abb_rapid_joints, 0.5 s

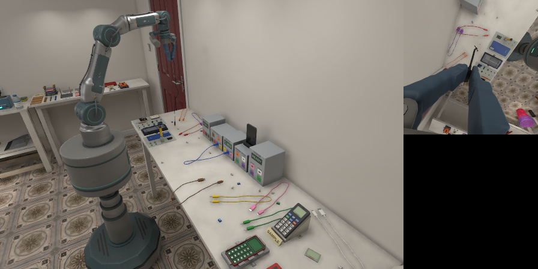R joints -18 22 64 1 87 -78, 592 191 510, 11 6 -99, -99 -10 -12, 8. Torso joints 224. Base. Camera 17 -1307 776, 41 78 -47, 87 -49 -5
MoveAbsJ [-18.2,21.8,64.1,1.2,86.7,-77.9], vmax, fine, tool0;
g_MoveTo 8.0;
Set_torso [223.9];
Set_base [0.0,0.0,0.0];

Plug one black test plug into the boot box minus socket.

MoveAbsJ [-5.5,10.6,73.1,12.3,84.5,-52.2], vmax, fine, tool0;
g_MoveTo 5.6;
Set_base [0.1,0.0,0.0];
